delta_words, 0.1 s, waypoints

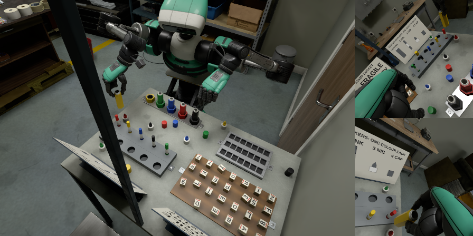R -230 578 647, -1 100 -1, -89 -1 -46, 11, tips 15 28 124, 16 64 125, 7 44 64, -10 41 57, -22 40 52. L 138 576 618, 0 100 0, 77 1 64, 26, tips 15 -18 125, 15 -76 125, 7 -43 74, -10 -40 66, -21 -40 59. Base. Camera 1639, 2 75 67, 100 -3 0

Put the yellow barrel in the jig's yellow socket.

R right 29 down 8 away 45 tipaway 1 close 11t501513496i502487496m500501499r500500500l500500501 L right 0 open 1t500500500i500500500m500500500r500500500l499500500 B500501500
